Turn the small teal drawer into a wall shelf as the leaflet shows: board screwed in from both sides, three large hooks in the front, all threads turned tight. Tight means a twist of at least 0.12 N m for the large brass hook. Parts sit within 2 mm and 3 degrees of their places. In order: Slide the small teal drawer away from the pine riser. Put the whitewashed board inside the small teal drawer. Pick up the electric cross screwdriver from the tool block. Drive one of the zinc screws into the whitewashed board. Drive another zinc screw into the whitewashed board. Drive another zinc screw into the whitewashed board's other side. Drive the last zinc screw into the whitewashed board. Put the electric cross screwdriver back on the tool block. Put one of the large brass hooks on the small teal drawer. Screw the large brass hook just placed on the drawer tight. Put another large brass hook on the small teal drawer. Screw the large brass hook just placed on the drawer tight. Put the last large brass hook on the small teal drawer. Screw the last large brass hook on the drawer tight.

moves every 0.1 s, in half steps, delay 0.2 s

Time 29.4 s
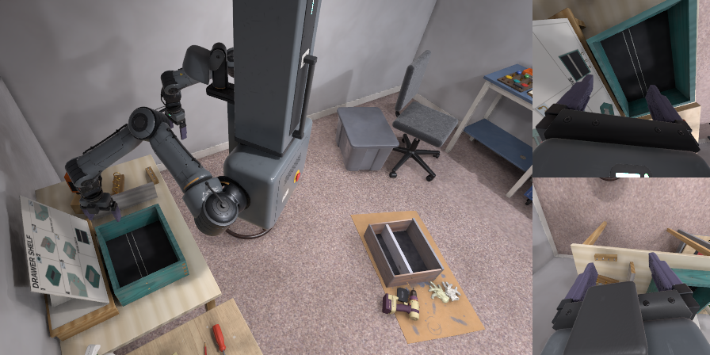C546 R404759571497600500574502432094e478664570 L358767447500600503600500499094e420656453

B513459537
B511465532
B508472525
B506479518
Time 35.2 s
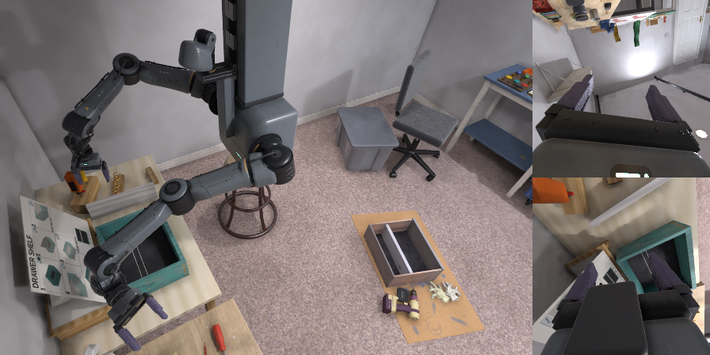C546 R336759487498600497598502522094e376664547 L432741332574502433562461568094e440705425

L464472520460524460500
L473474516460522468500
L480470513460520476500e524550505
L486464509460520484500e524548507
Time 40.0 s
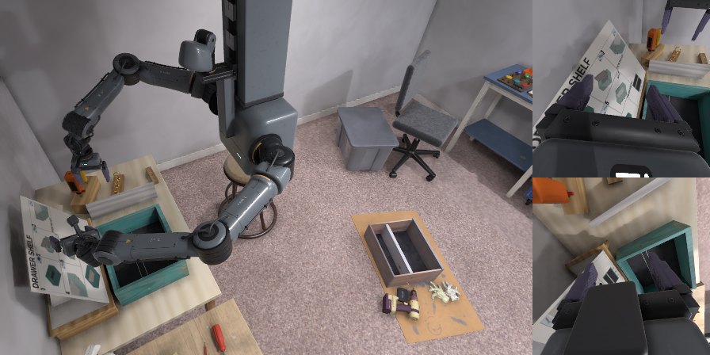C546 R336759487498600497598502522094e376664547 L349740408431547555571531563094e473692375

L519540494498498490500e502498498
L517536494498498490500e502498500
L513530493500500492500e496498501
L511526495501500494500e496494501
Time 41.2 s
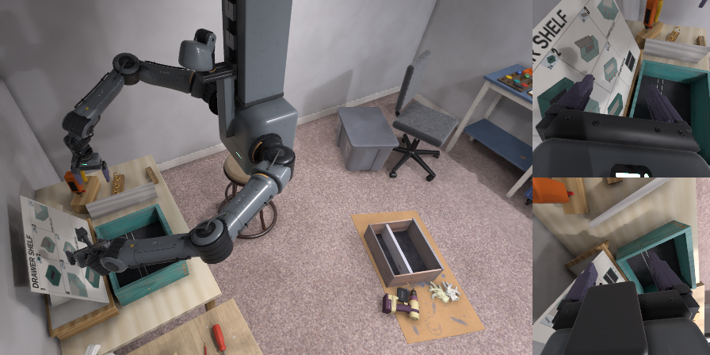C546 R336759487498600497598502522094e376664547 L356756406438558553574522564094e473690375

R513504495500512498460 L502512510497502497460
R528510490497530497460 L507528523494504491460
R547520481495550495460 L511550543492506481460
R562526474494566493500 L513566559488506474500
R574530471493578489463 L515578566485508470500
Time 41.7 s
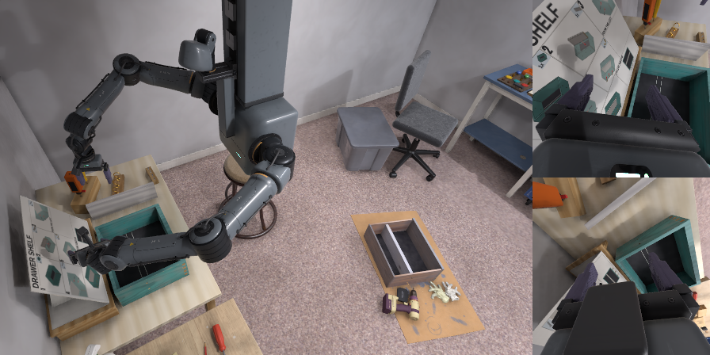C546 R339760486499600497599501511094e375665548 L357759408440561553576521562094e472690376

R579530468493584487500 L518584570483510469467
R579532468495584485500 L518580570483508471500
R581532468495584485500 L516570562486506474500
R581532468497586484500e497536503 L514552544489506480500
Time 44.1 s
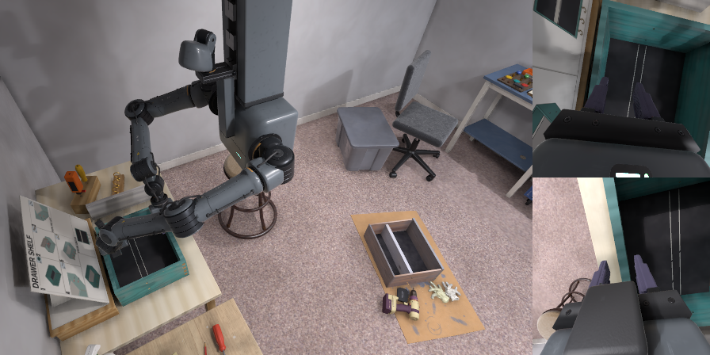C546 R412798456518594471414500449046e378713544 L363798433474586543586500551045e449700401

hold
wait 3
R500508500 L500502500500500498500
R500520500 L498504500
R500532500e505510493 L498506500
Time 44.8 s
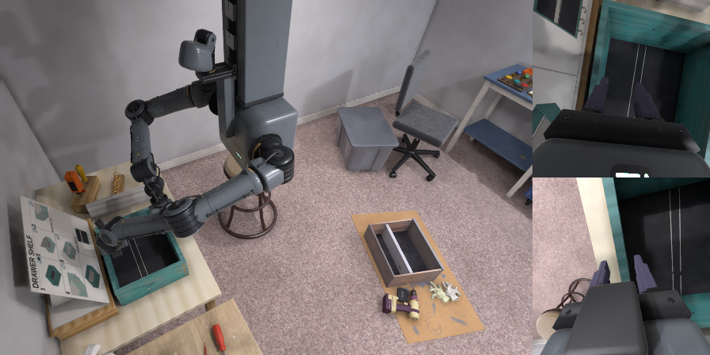C546 R412799456518594471414500449046e378713544 L363798433474586543586500551045e449700401

R500542500 L498506500
R500546500
R500546500
R498536498
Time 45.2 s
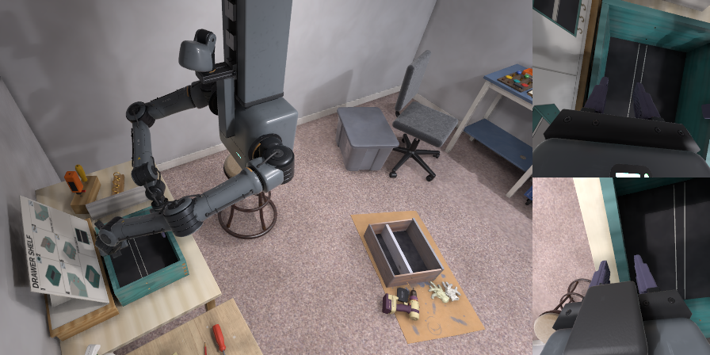C546 R412805456518594471414500449046e379716543 L363799433475587543586500551045e448701402

R500522500
R498510502
hold
R500500500
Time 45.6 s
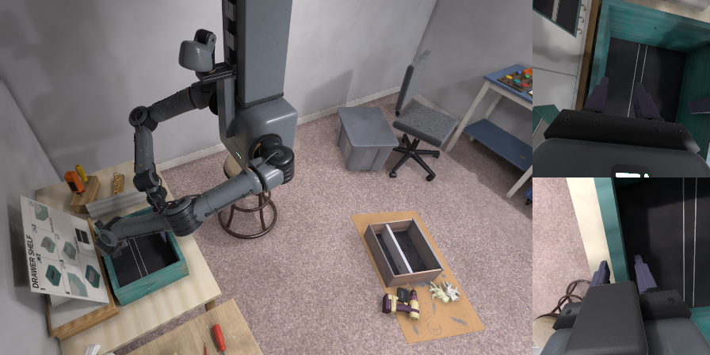C546 R412813456518594471414500449046e380720542 L363799433475587543586500551045e448701402

R500500500500500500472
hold
R500500500
hold
hold
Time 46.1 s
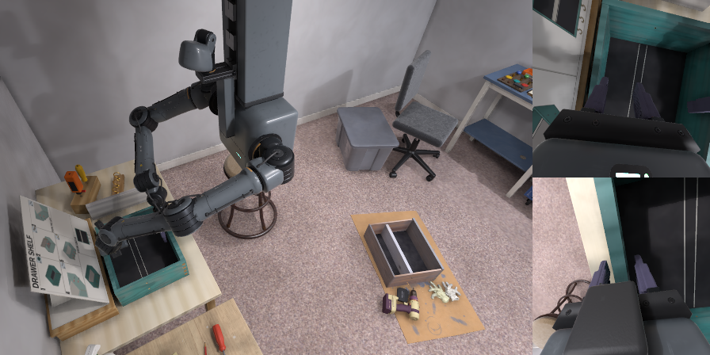C546 R412814456518594471414500449044e380720543 L363799433475587543586500551045e448701402

hold
R502500502
R511500506500500500494
R523500513
R540500522
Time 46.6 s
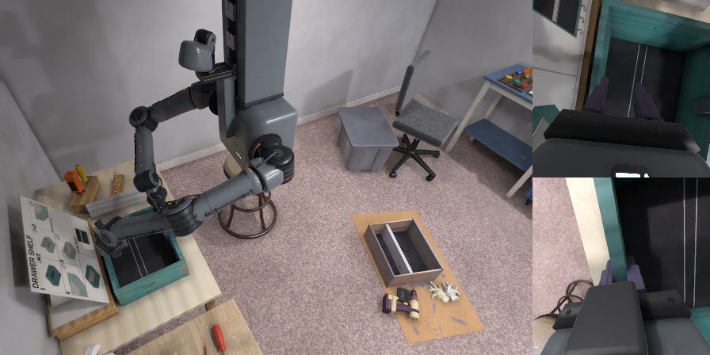C546 R412814456517594471414500449023e380720543 L362799433475587543586500551045e448701402

R547500526
R544500525e500502508 L502508500
R533500519 L502518500
R519500512 L500530502
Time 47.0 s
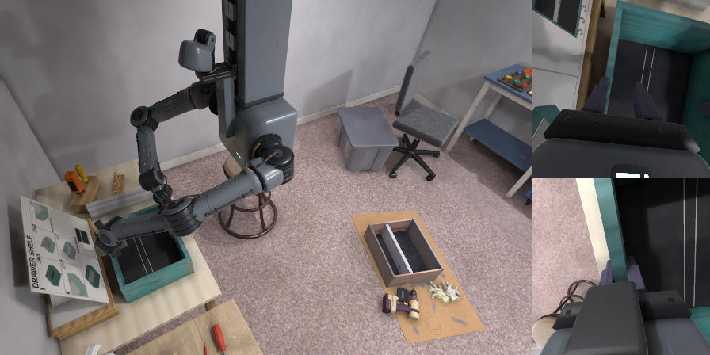C546 R418814460517594470414500449023e381722545 L362799433475587543586500551045e448701402

L500540502
L502546502
L502542500
R504500501 L500532500
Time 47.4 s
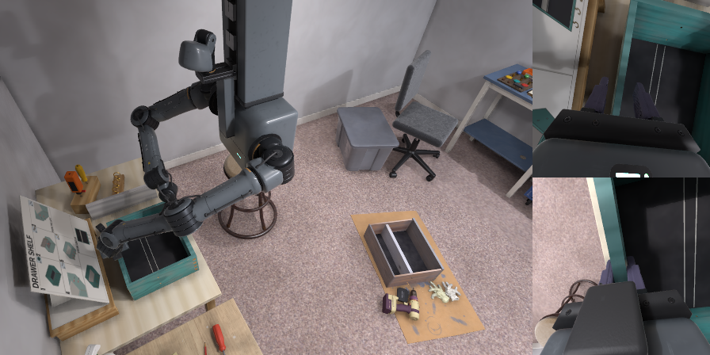C546 R422814462517594470414500449023e381722546 L362805433475587543586500551045e448706405

L500522500
hold
hold
L500500500500500500467
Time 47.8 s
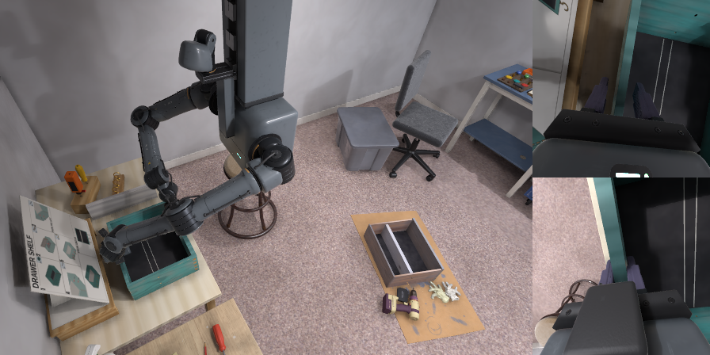C546 R422814462517594470414500449023e381722546 L362813433475587543586500551045e447711410

hold
hold
hold
hold
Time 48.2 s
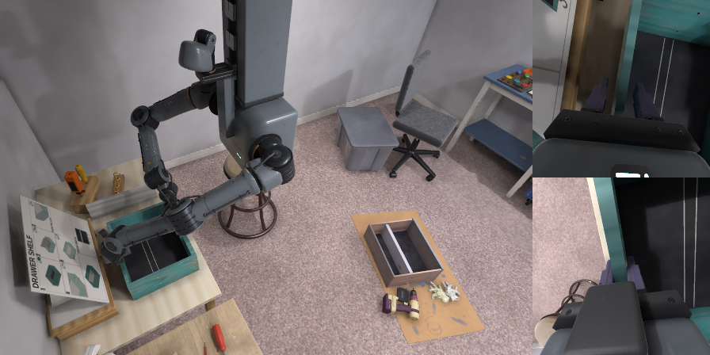C546 R422814462517594470414500449023e381722546 L362813433475587543586500551039e447712410

hold
hold
hold
R499500506502494502500 L505502497498494498494
R497500513504488501500 L510502492498490498500
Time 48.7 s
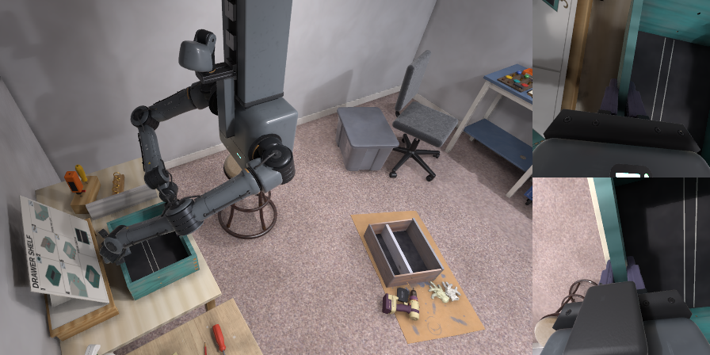C546 R422814462517594470414500449023e381722546 L362813433475587543586500551016e447712410

R491500523507480503500 L517502486495482497500
R485500532508474507500 L524502478495472495500
R479500542510466508500 L534502476492464493500
R474500547510458510500 L541502474490458492500
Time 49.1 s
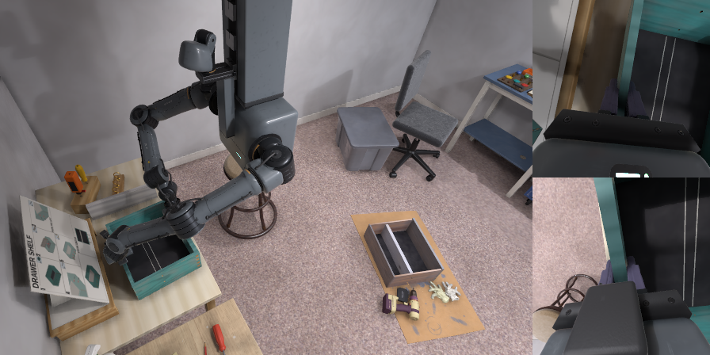C546 R422814466518595475419500441023e380720546 L365813431472588539581500559016e449710406

R470500552511456512500 L551502479492456490500
R469500552511454514500 L558500485492454490500
R468500548509452514500 L563500490493452489500
R465498545509452514500e490468492 L564500494495452487500
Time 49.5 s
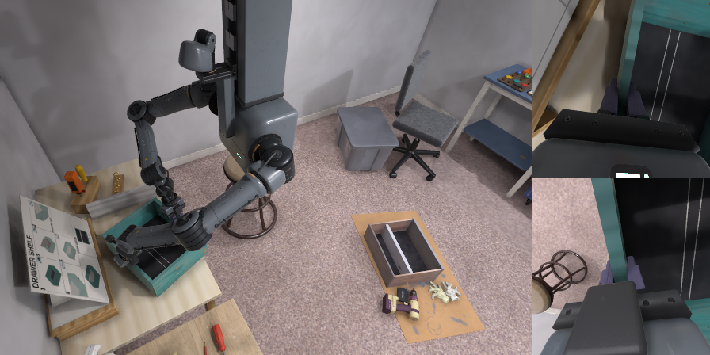C546 R416814478516598488444500417023e378714547 L376814425468592522556500583017e458707391

R460498540508452517500e492468490 L565500498495452487500
R456498530506452517500e492472492 L564498500495452487500
R453498521504452518500 L562498501497452486500
R450498513502452518500 L560498503497452486500
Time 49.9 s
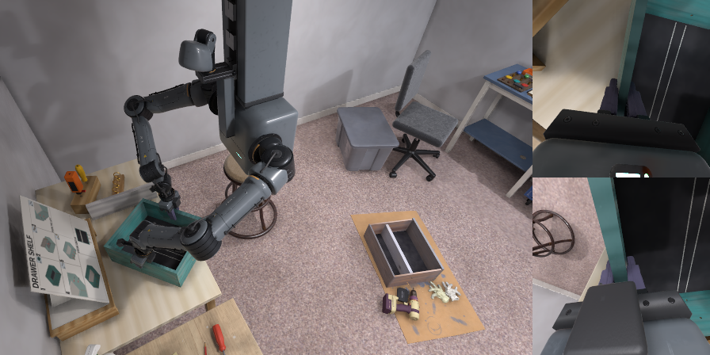C546 R410814487509600497471500404023e376710547 L388814424470595509529500596017e463707386

R448498503502452516500 L558498503499452486500
R446496496500452518500 L555498506501452485500
R446496489498452519500 L553498509501452487500
R447498483496452517500 L550498513501452487500
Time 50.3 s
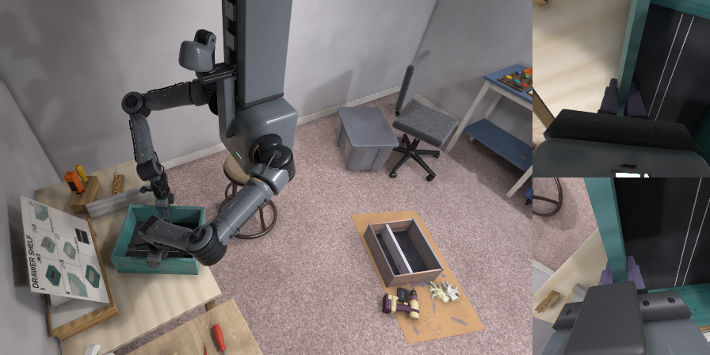C546 R399814490498600500505500400023e375705547 L402814424478598499495500600017e467709383

R450496478495452515500e496476493 L549498518503452487500
R448496470493450516500 L548498520505452487500
R451496466491450516500 L546498525505450487500
R455496463489452515500 L544498531508450488500e497512507
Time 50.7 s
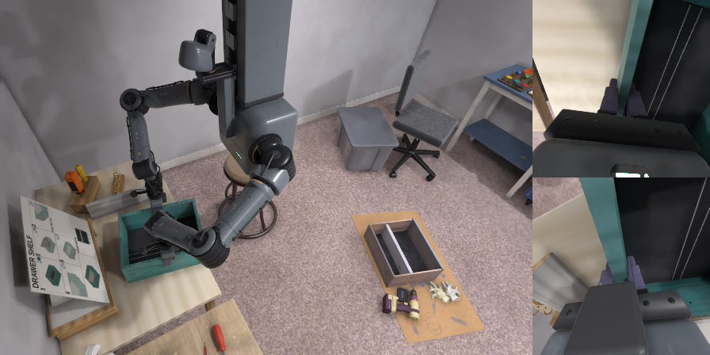C546 R387814487487599495538500408023e374701547 L414814427488599495462500592017e469712383

R460496460489452515500 L541498536508452488500
R463496455487450513500e500506520 L537498537508452488500
R466496450486450511500e500508520 L534498542510452490500
R473496451486450511504e499502513 L528498545510452492500e499510506
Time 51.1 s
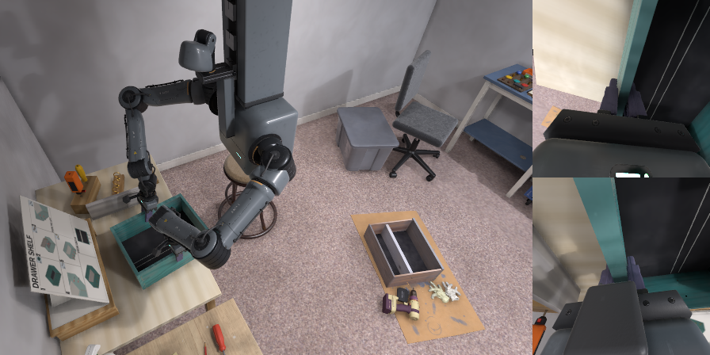C546 R377814480481597483567500426023e374698547 L424814433498600498432500574017e470715384

R476496446484450510500e502510516 L525498548510450492500e495502505
R482494447483452508500e502514516 L521496551513450493500e501508504
R488494445483452506500 L518498551513452495504
R492494446482454504500 L512498546511456495500
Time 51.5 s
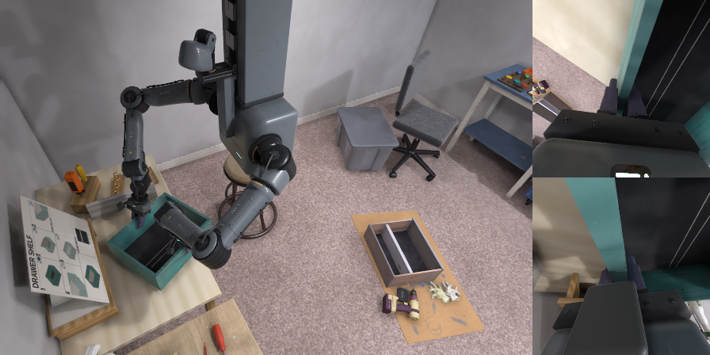C546 R371814470482593468588500453023e374701550 L431814443503600506411500546017e470718385

R494496454484460503500 L507498541510460498500
R498496466488466501500e502508498 L503498532508468498500
R501496475492474500500e503512503 L501498522508476498500
R500496482494482499500e503514503 L499498515506482501500
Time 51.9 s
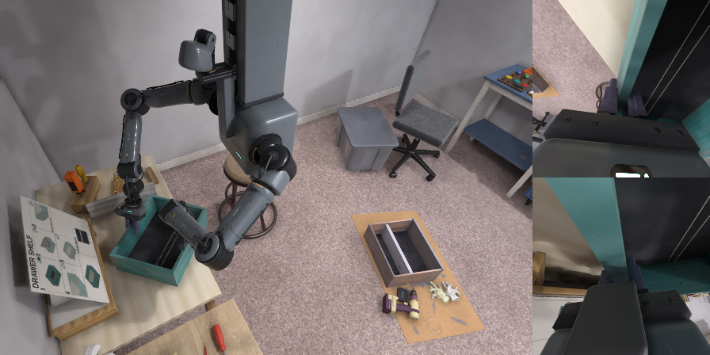C546 R368814460491589455598500480024e374702549 L435814453503599514402501519017e472722386

R500496490496488499500 L499498506
L498498500500494500500
hold
hold
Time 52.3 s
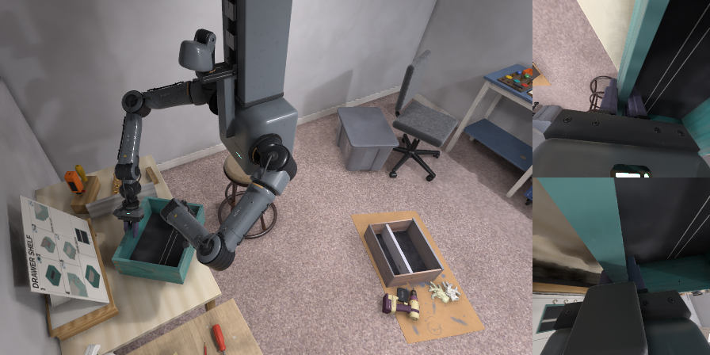C546 R368813457495587451599500489024e375705549 L435814456502598517401500511017e473724386

R500498502498496500526 L499498494500496500533
hold
hold
hold
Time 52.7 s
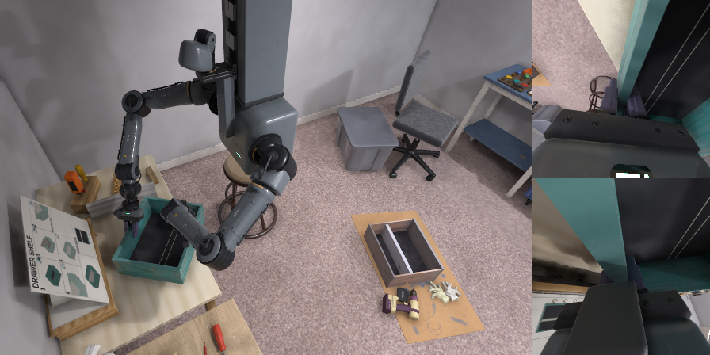C546 R368813457494587451599501489029e375705549 L435814456502598517401501510017e472724386

hold
hold
hold
hold
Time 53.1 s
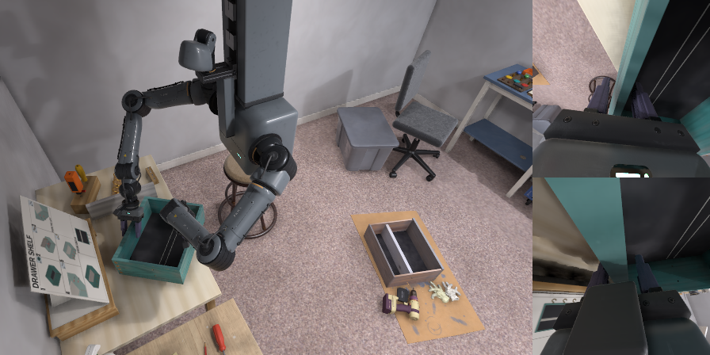C546 R368813457495587450600500491050e375704549 L435814455502599517400501509047e473724386

R500496500 L500498500
R500484500 L500488500
R500470500 L500474500
R497452505500502500500 L498454498500502502500e490470490
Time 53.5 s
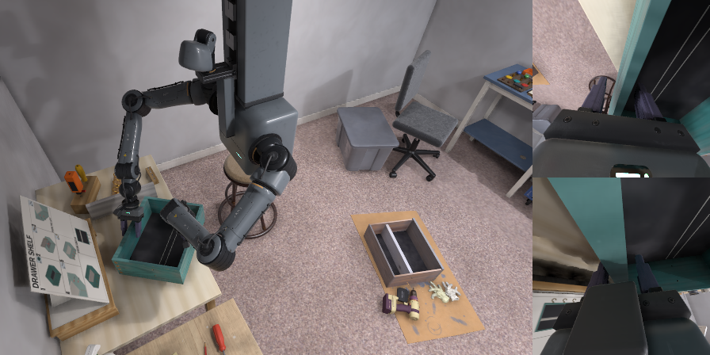C546 R368813457495587450600500491050e375704550 L435813456502598517400501509050e473724386

R489440517502508500510 L496440493498504502510e482444484
R474448541502522500500 L490430474494512510500e483422477
R459464566502536502500 L486428454489522517500e495412468
R449484591500550502500 L483430434482530522500
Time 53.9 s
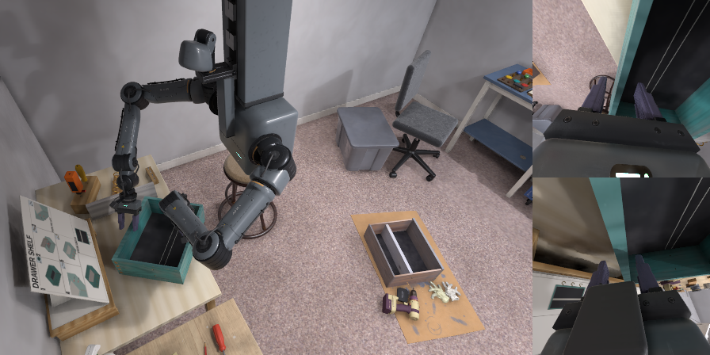C546 R366801460492587451599501486050e374698554 L434802454500599516401498511050e471717384

R438494608498558502500 L475430415477538528500
R436500617495560505500e520496590 L471432408474542528500
R435500615493560508500 L471430406470544529500
R436498610492558508500 L471430406467544528500
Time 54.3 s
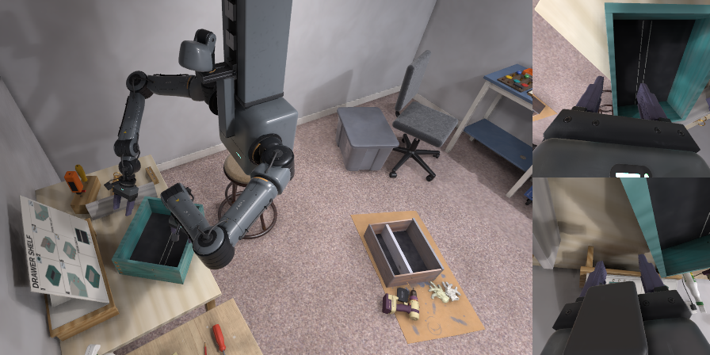C546 R352798484470586458583502444060e377695576 L428784435481598502411482542060e476696373

R443498603490552508500 L471430404465542526500
R456498577491540506500 L471430406462540523500
R472500549495526503500 L473430408460538521500
R485500524497512503500 L474432411459534519500e566470481
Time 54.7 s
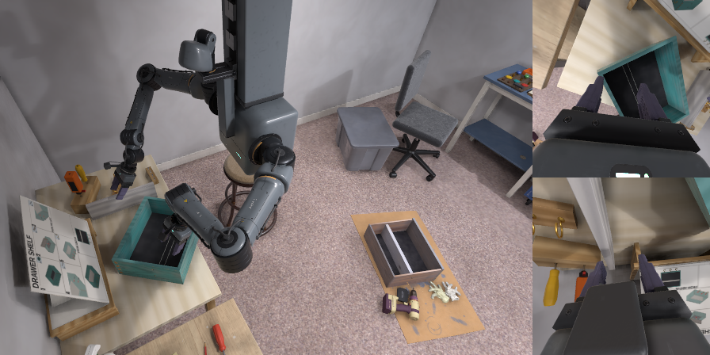C546 R341797505452582468557501418060e382696589 L423770417462592488431480570060e487688367

L476440421463530516500e562474484
R500500500 L481454441472522512500e553492488
L489470461481514508500e539508491
L496486482491508504500e521508493
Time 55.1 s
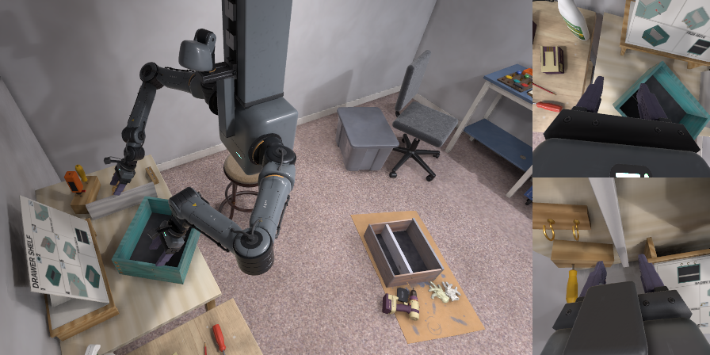C546 R338797509448580470550500414060e384696593 L417755397444579474454497589060e504682362

hold
hold
hold
R500514500e496502491
R500528500e492504483 L500500500
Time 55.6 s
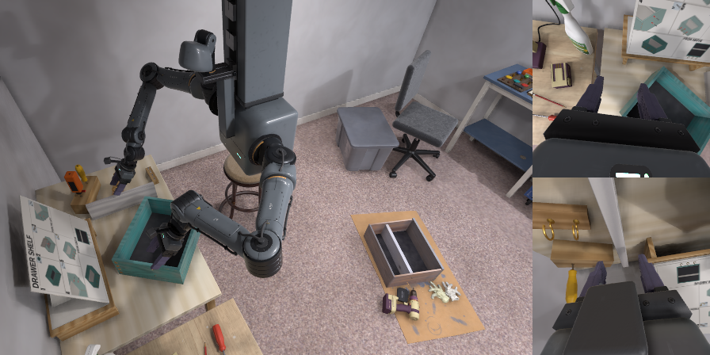C546 R338797509448580470550500414060e384696593 L416753395442577473457500590060e507683362

R502544498e493520479
R502556500500502502500e493526479
R504558499
R500552500
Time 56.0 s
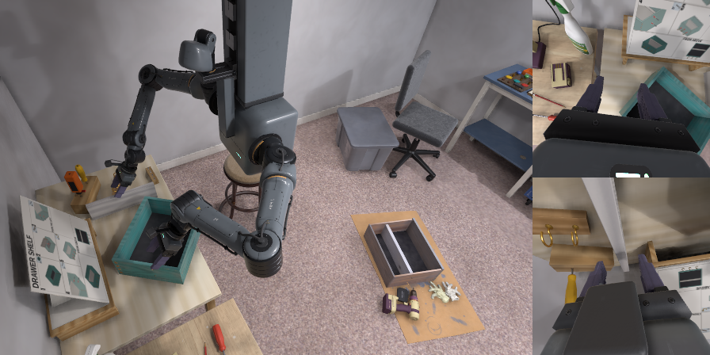C546 R338803509448580470550500414060e383698590 L416753395442577473457500590060e507683362

R500540500
R500524500
R500512502
hold
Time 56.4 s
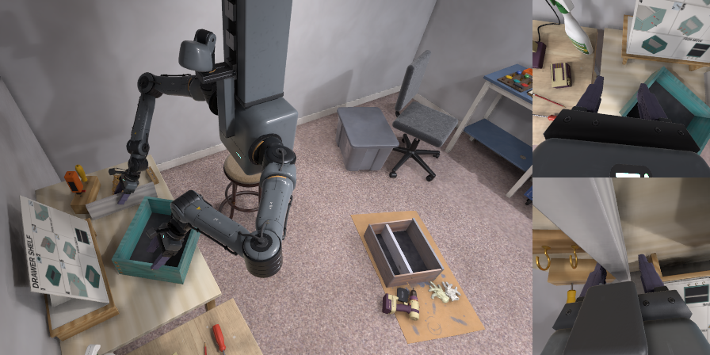C546 R339815509447580470550501413060e382704585 L416753395442577473457500590060e507683362

hold
R500498498500500500460
R500498498500500500460
R500500498500500500460
R500500500
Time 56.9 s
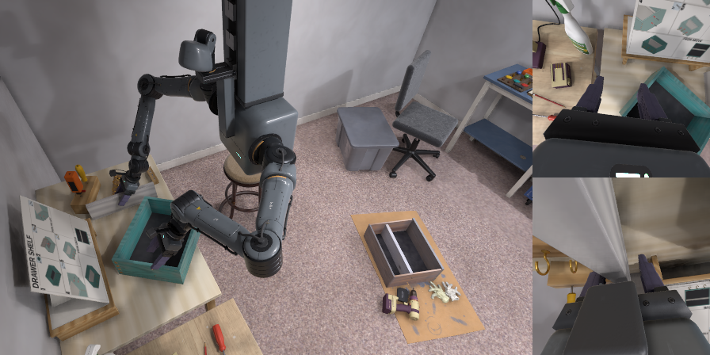C546 R339816509447580471550501413060e382705584 L416753395442577473457500590060e507683362

R500500500500500500460
R500500500500500500469
R500500500
hold
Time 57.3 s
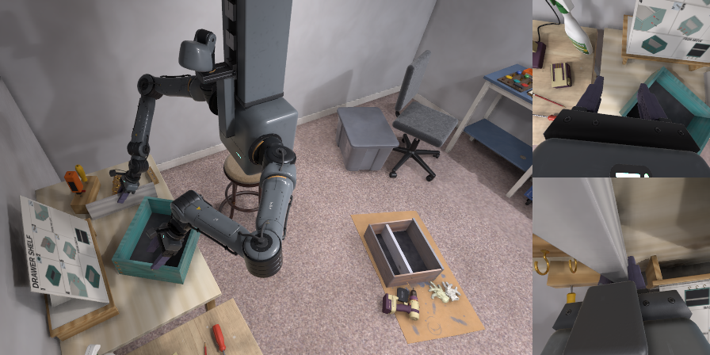C546 R339816509447580471550501413024e382705584 L416753395442577473457500590060e507683362

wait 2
R500494500
R500486500
R498468498
R498450500
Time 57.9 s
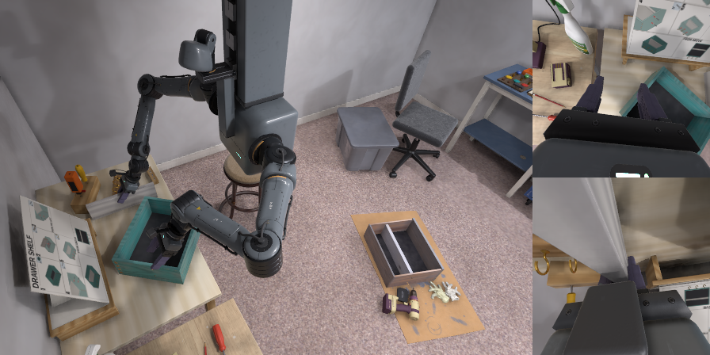C546 R339816509447580471550501413024e382705585 L416753395442577473457500590060e507683362

R498428502
R500412500
R500404498e510454535
R501402496e508454529
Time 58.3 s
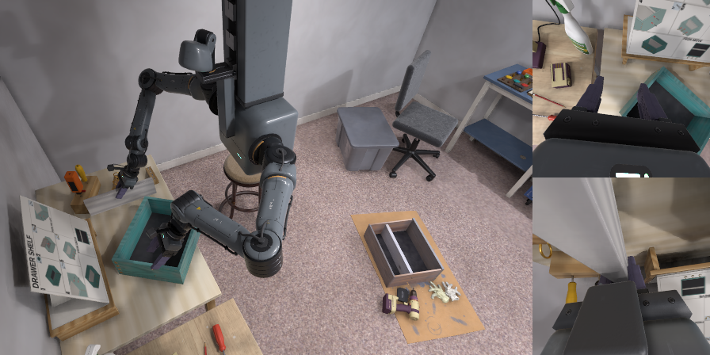C546 R339805509447580471550501413024e383700590 L416753395442577473457500590060e507683362

R511414487500496500500
R529432475500492500500
R552458456502486498500
R572480439502480498500
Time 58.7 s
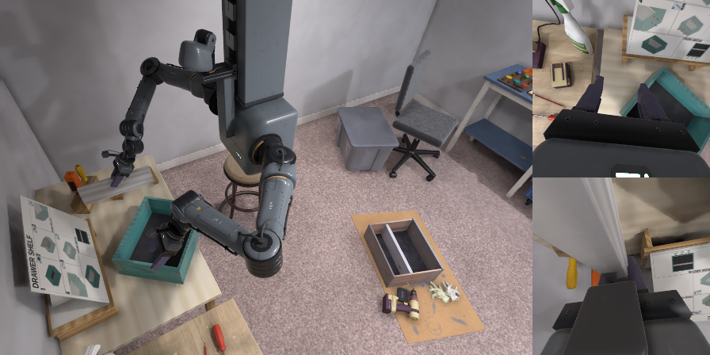C546 R340785508448580470551501414024e385691596 L416753395442577473457500590060e507683362

R586492426500476498500e476496456
R591500422502476498500e469500443
R591502422502476500500e471508435
R593502422500476500500e472508430
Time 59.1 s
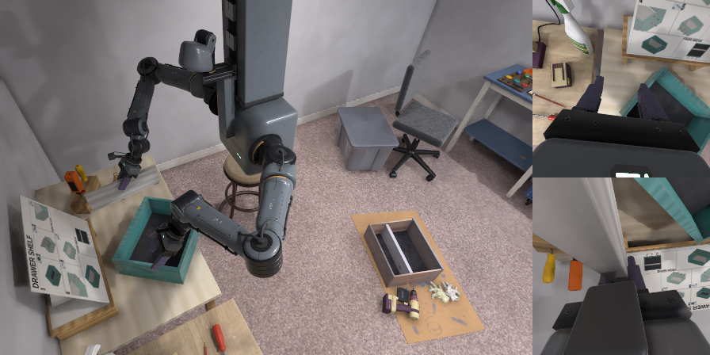C546 R358779493455581462564500423024e380690587 L417753395442577473457500590060e507683362

R594504424500474498500e479508423
R591502422500474498500
R591502422498476500500
R594502424498476500500
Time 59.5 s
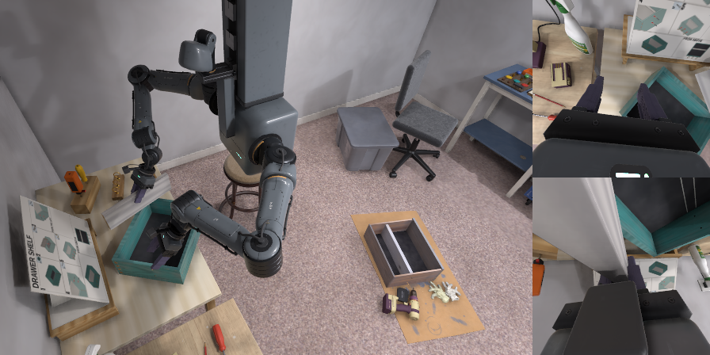C546 R376780478462581456576500435024e376691574 L416753395442577473457500590060e507683362

R588500427498476500500e495514411
R578500436498478500500e502510418
R557500453498484500500e503508440
R538500469498490500500
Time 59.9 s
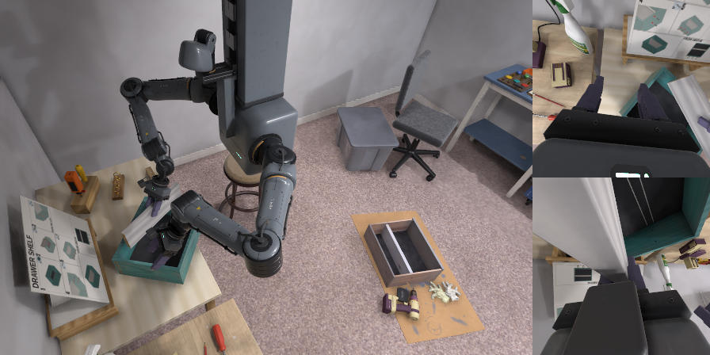C546 R396781461471580448587500451024e373695554 L416753395442577473457500590060e507683362

R519498485
R505498497500498500500
hold
R498498500
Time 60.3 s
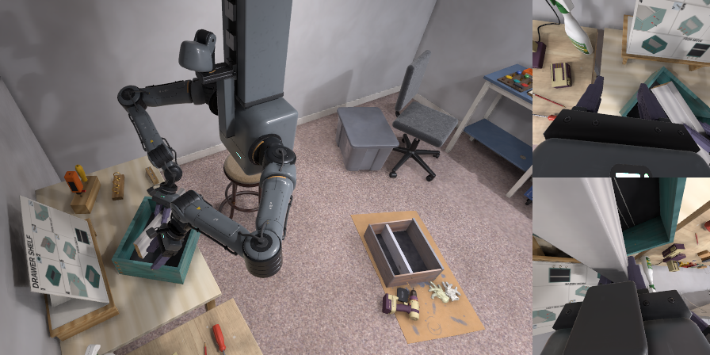C546 R406781453475580445591500458024e374697544 L416753395442577473457500590060e507683362

hold
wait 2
R500504502
R500510502
R500520502
